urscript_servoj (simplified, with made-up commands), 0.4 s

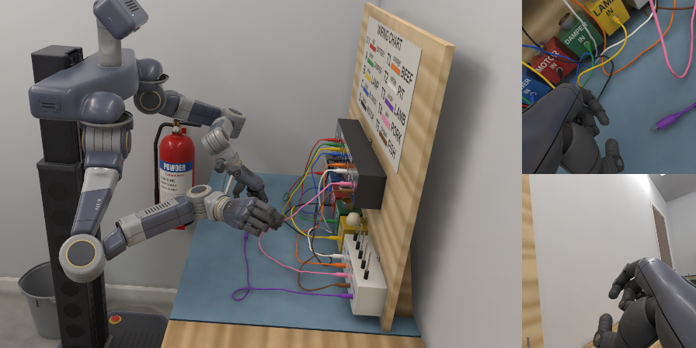R joints 83 50 -98 117 134 71 -57, 529 -394 243, 92 -24 -31, 4 -73 69, 11, tips 18 28 106, 18 65 108, 6 43 74, -10 40 66, -21 39 60. L joints 18 69 -90 108 33 -94 85, 440 -2 66, 0 0 -100, -100 2 0, 10, tips 17 -29 107, 18 -65 108, 6 -43 74, -10 -40 66, -21 -39 59. Torso joints 559. Base. Camera 479 -1325 786, -1 91 -41, 100 4 7
right: servoj([1.4417, 0.8701, -1.7030, 2.0399, 2.3457, 1.2425, -1.0019])
right: rq_move(225)
right: set_thumb([0.018, 0.028, 0.106])
right: set_index([0.018, 0.065, 0.108])
right: set_middle([0.006, 0.043, 0.074])
right: set_ring([-0.010, 0.040, 0.066])
right: set_little([-0.021, 0.039, 0.060])
left: servoj([0.3061, 1.2079, -1.5707, 1.8912, 0.5749, -1.6444, 1.4773])
left: rq_move(229)
left: set_thumb([0.017, -0.029, 0.107])
left: set_index([0.018, -0.065, 0.108])
left: set_middle([0.006, -0.043, 0.074])
left: set_ring([-0.010, -0.040, 0.066])
left: set_little([-0.021, -0.039, 0.059])
set_torso([0.559])
set_base([0.000, 0.000, 0.0000])

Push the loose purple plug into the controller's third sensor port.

right: servoj([1.4425, 0.8703, -1.7029, 2.0392, 2.3456, 1.2419, -1.0014])
right: set_middle([0.006, 0.043, 0.075])
left: servoj([0.2396, 1.1928, -1.5684, 1.8385, 0.5555, -1.6435, 1.4960])
left: rq_move(230)
left: set_index([0.017, -0.064, 0.108])
left: set_little([-0.021, -0.040, 0.059])
set_base([0.000, 0.000, -0.0001])
